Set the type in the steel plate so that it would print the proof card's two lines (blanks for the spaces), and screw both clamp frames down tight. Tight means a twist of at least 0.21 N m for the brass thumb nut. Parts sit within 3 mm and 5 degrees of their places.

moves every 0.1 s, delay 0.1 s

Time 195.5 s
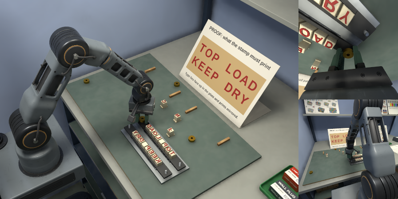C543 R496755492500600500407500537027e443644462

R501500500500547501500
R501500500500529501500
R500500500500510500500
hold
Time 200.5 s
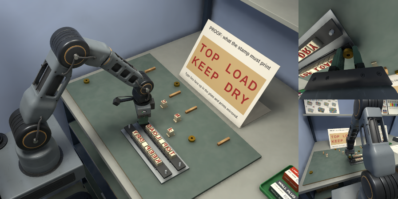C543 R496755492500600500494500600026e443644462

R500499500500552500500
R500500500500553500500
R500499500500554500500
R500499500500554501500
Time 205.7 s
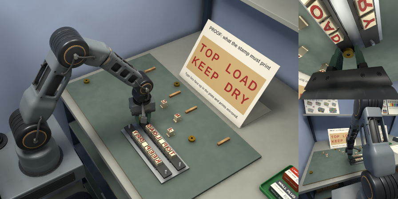C543 R496755492501600500411501455035e443644462

R500500500500449500500
R500500500500448500500
R501500500500448500500
R500500499500449499500
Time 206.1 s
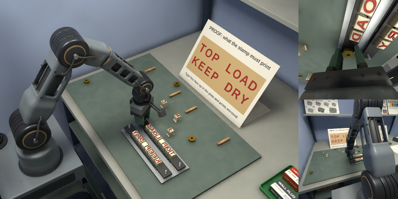C543 R496755492500600500469500405035e443644462

R500500499500449499500
R500499500500449500500
R500500500500449500500
R500500500500449500500
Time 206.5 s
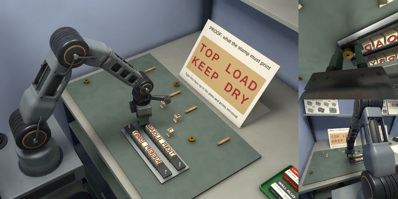C543 R496755492500600500545500411035e443644462

R500500500500449500500
R500500500500449499500
R500500500500449499500
R500500500500449499500
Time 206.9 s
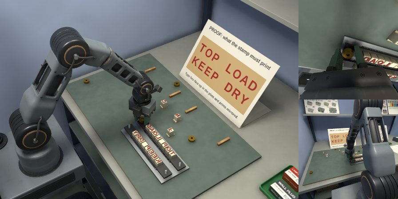C543 R496755492500600500595500469035e443644462

R500500500500449500500
R500500500500449500500
R500500500500449499500
R500500500500449499500
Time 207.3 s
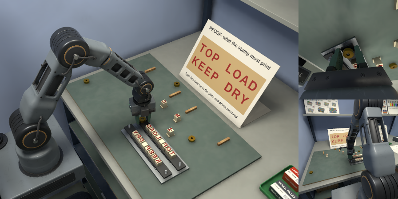C543 R496755492500600500589500545035e443644462

R500499500500448500500
R500500500500448500500
R500500500500449499500
R500500500500461499480
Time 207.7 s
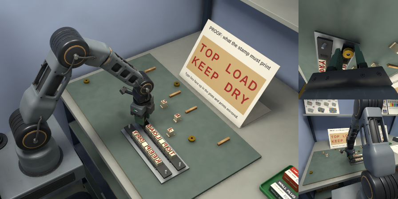C543 R496755492500600500531500595035e443644462

R500500500500482500500
hold
R500500500500500500500
hold
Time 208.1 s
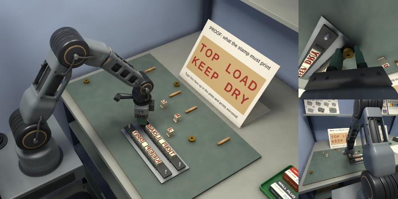C543 R496755492500600500505500600026e443644462

hold
R500499500500511500500
R500499500500532500500
R500499500500547500500
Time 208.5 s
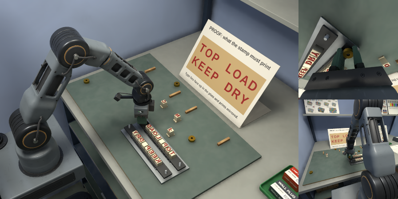C543 R496755492500600500519500598026e443644462

R500499500500551500500
R500499500500551501500
R500499500500551501500
R500499500500551500500
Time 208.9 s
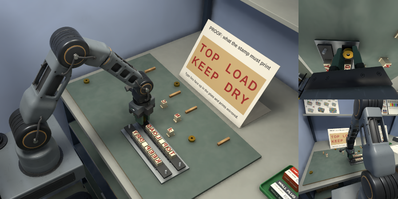C543 R496755492500600500582500557026e443644462

R500499500500551501500
R500499500500551501500
R500499500500551500500
R501499500500551501500
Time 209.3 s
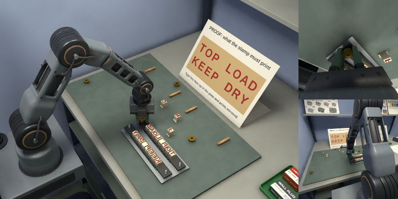C543 R496755492500600500598500482026e443644462

R501499500500552501500
R501499500501552500500
R501499500501551500500
R501499500500551500500
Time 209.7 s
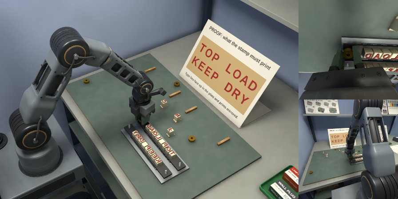C543 R496755492500600500557500418026e443644462

R501499500500551501500
R501499500501552501500
R501499500501552500500
R501499500500551500500
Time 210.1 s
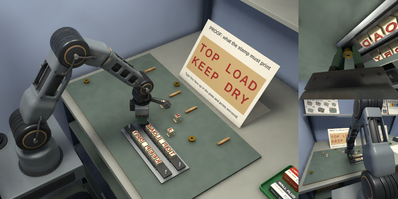C543 R496755492500600500482500402026e443644462

R501499500500551500500
R501499500500551500500
R501499500500551500500
R501499500500551500500
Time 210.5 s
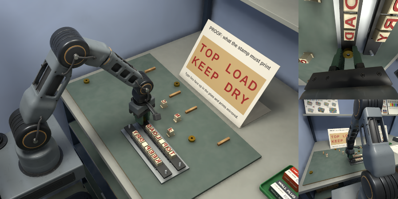C543 R496755492500600500418500443026e443644463

R501499500500551501500
R501499500500551501500
R501499500500551500500
R500499500500552500500
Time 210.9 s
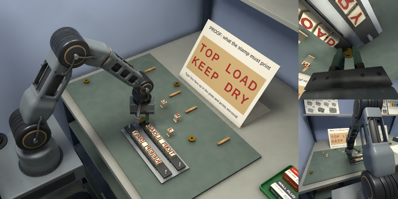C543 R496755492500600500402500518026e443645463

R500499500500552500500
R500499500500539500500
R500499500500519500500
hold
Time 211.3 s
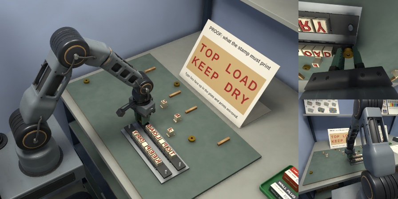C543 R496755492500600500432500573026e443644463

hold
R500499500501499500510
R500499500501499500509
R500499500500500500500
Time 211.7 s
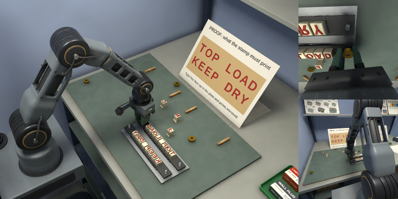C543 R496755492501600500433500574026e443644462

hold
R500499500
hold
R500500499500496500500
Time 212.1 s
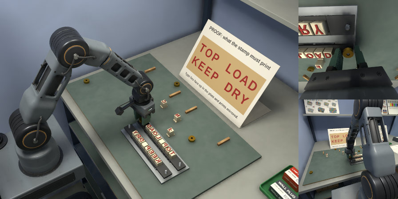C543 R496755492501600500433500574035e443644462

R500500499500478500500
R500501500500459500500
R500501500500451500500
R500500500500449500500
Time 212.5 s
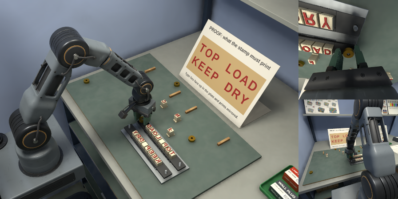C543 R496755492500600500408500540035e443644462

R500500500500449500500
R500500500500449499500
R500500500500448499500
R500500500500448500500
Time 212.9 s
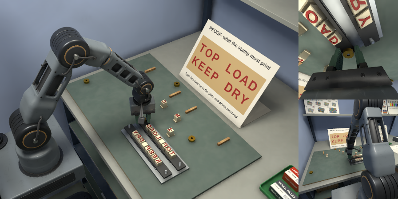C543 R496755492501600500407501464035e443644462

R500500500500449500500
R500500500500449500500
R500500500500449499500
R500500500500449499500
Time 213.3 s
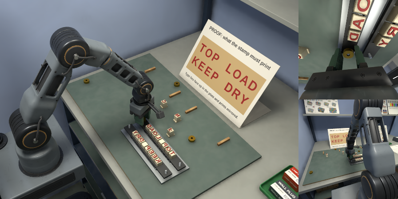C543 R496755492500600500460500408035e443644462

R500500500500449500500
R500500500500449500500
R500500500500449500500
R500500500500449499500
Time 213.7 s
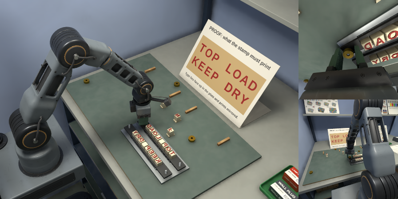C543 R496755492500600500536500407035e443645462

R500500500500449499500
R500500500500448500500
R500500500500449500500
R501500500500449499500
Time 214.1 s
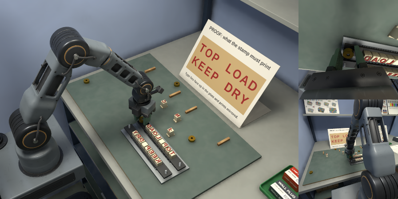C543 R496755492500600500592500460035e443645462

R500500500500449499500
R500499500500449500500
R500499500500448500500
R500500500500449499500
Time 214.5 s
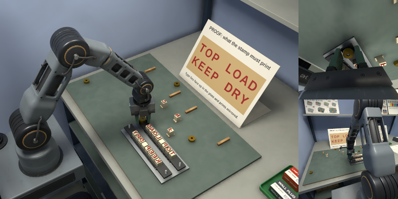C543 R496755492500600500593500536035e443645462

R500500500500449499500
R500500500500449499500
R500500500500449500500
R500500500500452500480
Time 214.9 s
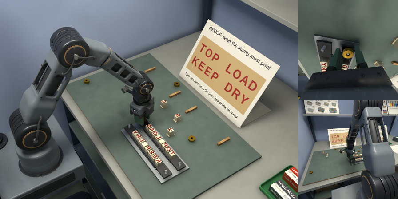C543 R496755492500600500540500592035e443645462

R500500500500471500500
R500500499500490500500
hold
hold
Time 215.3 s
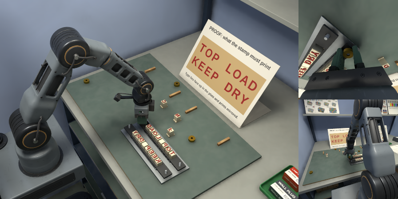C543 R496755492500600500505500600026e443645462

hold
R500500500500504500500
R500500500500522500500
R500500500500541500500
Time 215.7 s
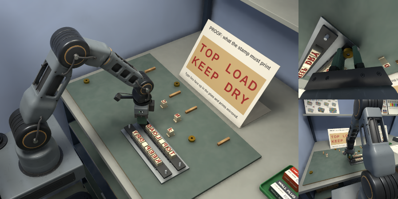C543 R496755492500600500519500598026e443645462

R500500500500550500500
R500500500500551500500
R500500500500551500500
R500500500500551501500
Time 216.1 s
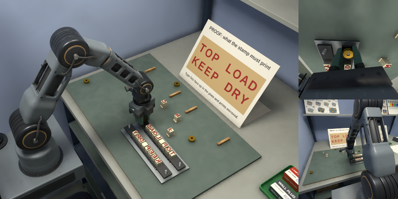C543 R496755492500600500582500557026e443644462

R500500500500551501500
R500500500500552501500
R500500500500552501500
R500500500500551501500
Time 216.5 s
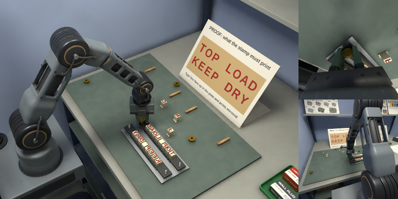C543 R496755492501600500598499482026e443644462

R500500500500551501500
R501500500500551501500
R501500500501551501500
R501500500501552501500
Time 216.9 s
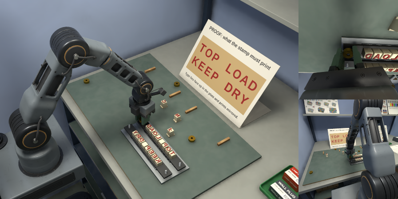C543 R496755492500600500557500418026e443645463

R501500500501552501500
R501499500500551500500
R501499500500551500500
R501499500500551500500
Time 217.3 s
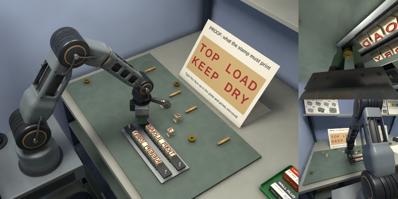C543 R496755492500600500482500402026e443645463

R501499500500551500500
R501499500500551500500
R501499500501551501500
R501499500501551501500
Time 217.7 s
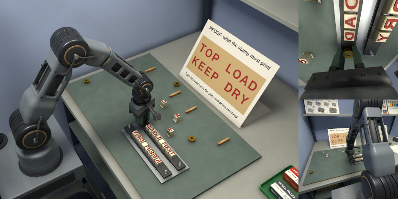C543 R496756492500600500418500443026e443645462

R501499500500552500500
R501499500500552500500
R500499500500551500500
R500499500500551501500
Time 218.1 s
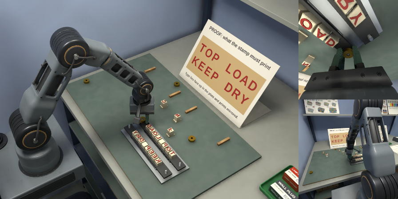C543 R496756492501600500402501518026e443644462

R500499500500551501500
R500499500500548501500
R500499500500530501500
hold
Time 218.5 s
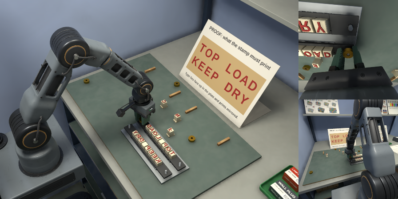C543 R496756492500600500432500574026e443645463

hold
hold
R500499500500500500510
R500499500500500500509
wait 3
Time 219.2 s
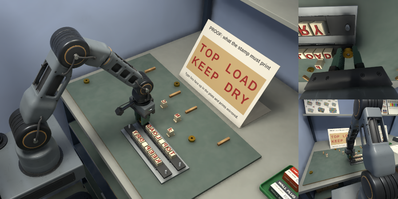C543 R496756492500600500433500574028e443644463

hold
R500500500500488500500
R500500500500467500500
R500501500500454500500
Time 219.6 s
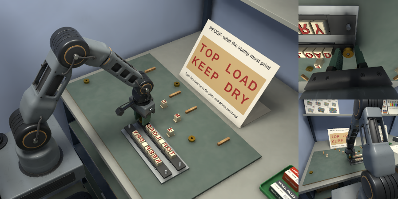C543 R496755492500600500423500564035e443644462

R500501499500450500500
R500500500500449500500
R500500500500448499500
R500500500500449499500
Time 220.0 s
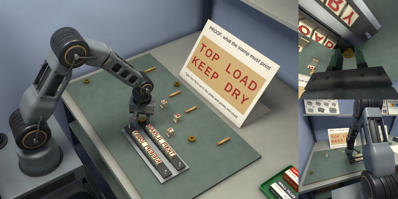C543 R496755492500600500400500492035e443645463

R500500500500449500500
R500500500500449500500
R500500500500449500500
R500500500500449500500
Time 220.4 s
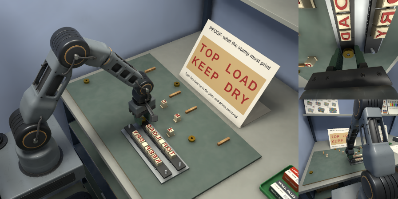C543 R496756492500600500435500424035e443645463

R500500500500448500500
R500500500500449499500
R500500500500449499500
R500500500500449500500
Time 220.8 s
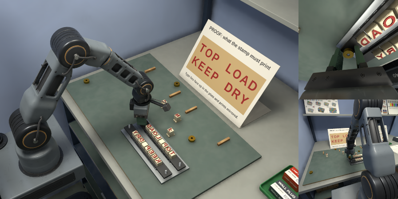C543 R496756492501600500508500400035e443645463

R500500500500449500500
R501500499500449500500
R500500499500448499500
R500500500500449499500
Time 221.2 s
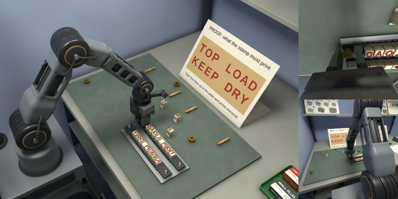C543 R496756492500600500576500435035e443645462

R500499501500449500500
R500500500500461500480
R500500500500481500500
hold
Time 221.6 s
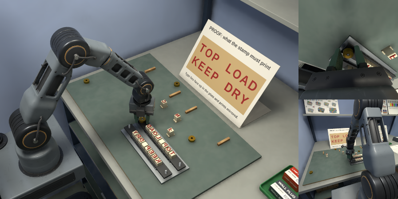C543 R496756492500600500600500493035e444645462

R500500500
hold
hold
R500500500500511500500
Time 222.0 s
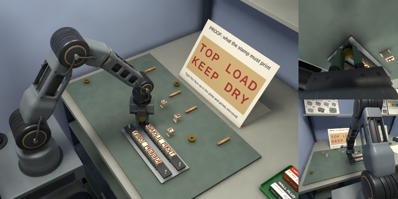C543 R496756492500600500600500495026e443645463

R500500500500531500500
R500500500500544500500
R500500500500547500500
R500500500500547500500
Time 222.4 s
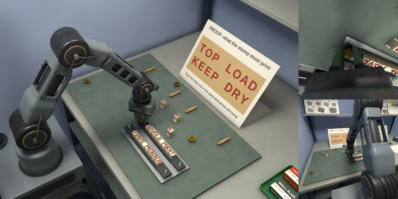C543 R496756492500600500586500449026e443645462

R500500500500548501500
R500500500500548501500
R500500500500548501500
R500500500500548501500
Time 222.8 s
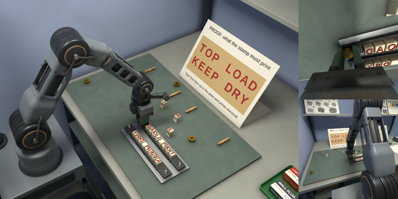C543 R496756492500600500529500404026e443645463

R500500500500548501500
R500500500500547500500
R500500500500547500500
R500500500500543500500
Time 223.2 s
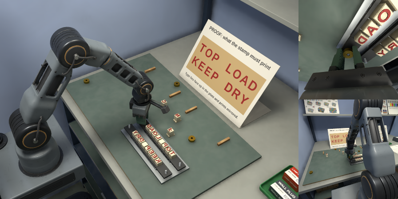C543 R496756492500600500458500409026e443645463

R500500500500535500500
R500500500500527500500
R500500500501521500500
R500500500501517501500
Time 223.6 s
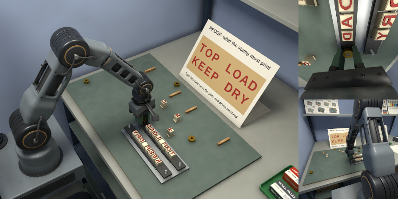C543 R496756492501600500420500440026e443645463

R500500500500514500500
R500500500500512500500
R500500500500510500500
R500500500500509500500
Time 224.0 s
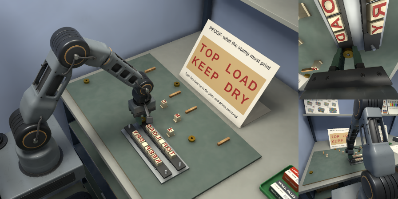C543 R496756492500600500410500456026e443645463

R500500500500508500500
R500500500500507500500
R500500500500506500500
R500500500500505500500
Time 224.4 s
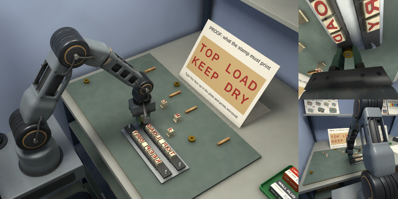C543 R496756492500600500406500465026e443645463

hold
hold
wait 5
R501501500500501500510
hold
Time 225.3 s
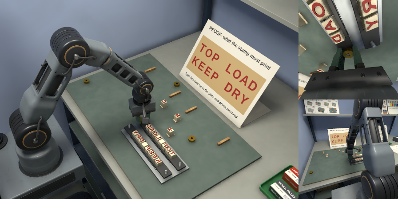C543 R496756492500600500405500467026e444645463

hold
hold
hold
hold
R500498500
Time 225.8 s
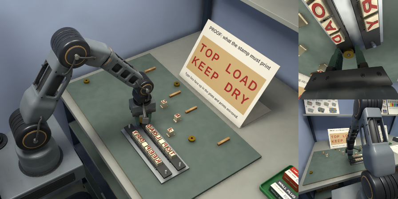C543 R496756492500600500405500468036e444645463

R499495500
R501491499500498500500
R503487498500496500500
R510488496500488500503
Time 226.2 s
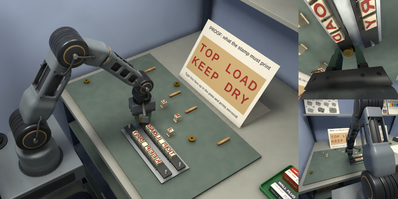C543 R496753492500600500406500466036e442643461

R519494492500477500500
R528498489500466500500
R535500486500458500500
R538500484500453499500
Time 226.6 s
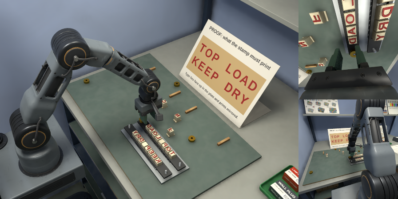C543 R506750488500600500427500432039e448646460

R539500484500452499500
R539500484500452499500
R539500484500451499500
R539500484500451499500
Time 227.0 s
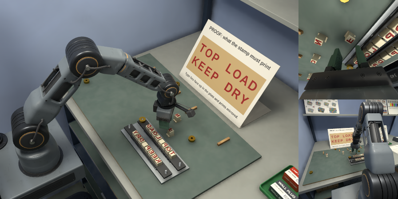C543 R523750480500600500491500400039e457654457

R539501484500452499500
R536503485500455499500
R531504488500461499500
R523504491499471499500
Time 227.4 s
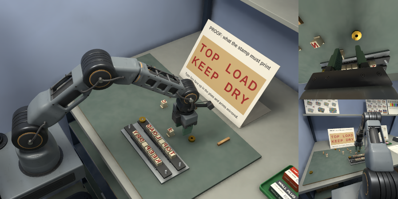C543 R540751473500600501558501418039e466664455

R513503495499483499500
R505502498500492500500
R501500499
hold
